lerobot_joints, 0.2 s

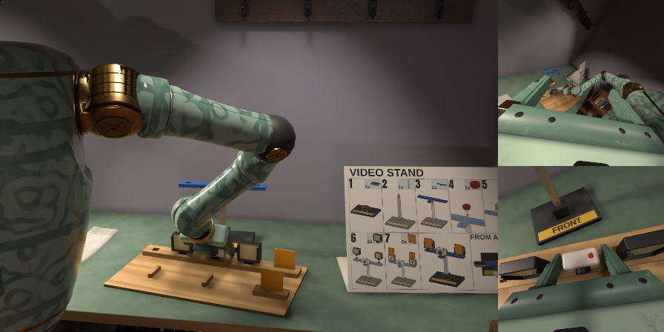R joints 48 73 -99 110 12 -68 -43, 396 -450 41, 63 -34 -70, -47 -88 1, 72. L joints 53 49 -31 119 -72 60 -32, 406 82 487, 3 -99 -10, -92 -7 39, 110. Torso joints 400. Camera -889 -308 626, 95 -17 -27, -17 -99 1
{"right_j1.pos": 48.4, "right_j2.pos": 72.6, "right_j3.pos": -99.1, "right_j4.pos": 110.3, "right_j5.pos": 12.2, "right_j6.pos": -68.0, "right_j7.pos": -43.2, "right_grip.pos": 65, "left_j1.pos": 53.0, "left_j2.pos": 48.7, "left_j3.pos": -31.4, "left_j4.pos": 118.8, "left_j5.pos": -71.6, "left_j6.pos": 60.0, "left_j7.pos": -32.2, "left_grip.pos": 100, "t1.pos": 400.4}

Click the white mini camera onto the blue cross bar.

{"right_j1.pos": 48.4, "right_j2.pos": 72.5, "right_j3.pos": -99.1, "right_j4.pos": 110.2, "right_j5.pos": 12.2, "right_j6.pos": -68.1, "right_j7.pos": -43.2, "right_grip.pos": 39, "left_j1.pos": 52.9, "left_j2.pos": 48.7, "left_j3.pos": -31.4, "left_j4.pos": 118.8, "left_j5.pos": -71.6, "left_j6.pos": 60.0, "left_j7.pos": -32.2, "left_grip.pos": 100, "t1.pos": 400.4}
